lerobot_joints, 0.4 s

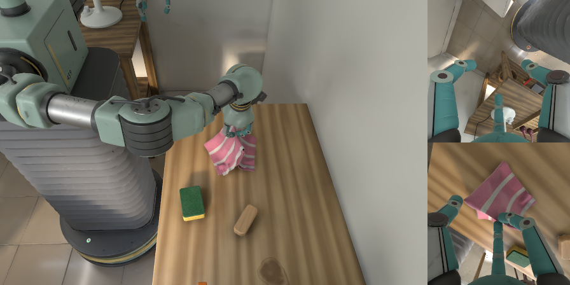R joints 95 25 -104 76 -100 86 -74, 582 -117 915, -2 17 -98, 11 -98 -17, 46, tips 0 -76 147, 8 2 146, -8 3 146. L joints 129 72 -98 134 -106 127 -95, 298 322 1095, 0 0 -100, -42 -91 0, 89, tips 0 53 147, 45 -26 147, -46 -27 147. Torso joints 352. Camera 503 -720 1602, 1 63 -77, 100 -2 0
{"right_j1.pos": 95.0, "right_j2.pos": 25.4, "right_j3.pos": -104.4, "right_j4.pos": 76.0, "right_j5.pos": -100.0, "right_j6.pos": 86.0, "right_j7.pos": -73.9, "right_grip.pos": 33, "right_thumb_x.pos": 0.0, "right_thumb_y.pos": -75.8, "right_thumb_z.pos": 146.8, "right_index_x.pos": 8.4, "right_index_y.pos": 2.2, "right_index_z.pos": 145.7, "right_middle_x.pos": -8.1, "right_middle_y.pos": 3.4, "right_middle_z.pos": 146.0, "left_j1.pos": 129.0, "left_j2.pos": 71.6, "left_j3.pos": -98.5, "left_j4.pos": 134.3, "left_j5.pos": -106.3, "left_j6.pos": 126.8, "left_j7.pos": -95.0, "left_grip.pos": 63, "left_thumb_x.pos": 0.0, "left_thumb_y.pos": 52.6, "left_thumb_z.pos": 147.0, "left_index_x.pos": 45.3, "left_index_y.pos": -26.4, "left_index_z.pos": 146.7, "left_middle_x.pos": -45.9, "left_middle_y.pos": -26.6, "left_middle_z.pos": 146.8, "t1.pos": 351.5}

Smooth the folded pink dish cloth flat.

{"right_j1.pos": 99.5, "right_j2.pos": 17.1, "right_j3.pos": -105.2, "right_j4.pos": 55.7, "right_j5.pos": -95.7, "right_j6.pos": 95.7, "right_j7.pos": -89.6, "right_grip.pos": 22, "right_thumb_x.pos": 0.0, "right_thumb_y.pos": -75.8, "right_thumb_z.pos": 146.8, "right_index_x.pos": 4.2, "right_index_y.pos": 2.1, "right_index_z.pos": 144.1, "right_middle_x.pos": -3.7, "right_middle_y.pos": 2.6, "right_middle_z.pos": 144.2, "left_j1.pos": 129.0, "left_j2.pos": 71.7, "left_j3.pos": -98.5, "left_j4.pos": 134.3, "left_j5.pos": -106.3, "left_j6.pos": 126.8, "left_j7.pos": -95.0, "left_grip.pos": 63, "left_thumb_x.pos": 0.0, "left_thumb_y.pos": 52.6, "left_thumb_z.pos": 147.0, "left_index_x.pos": 45.3, "left_index_y.pos": -26.6, "left_index_z.pos": 146.7, "left_middle_x.pos": -46.4, "left_middle_y.pos": -26.1, "left_middle_z.pos": 146.5, "t1.pos": 351.5}
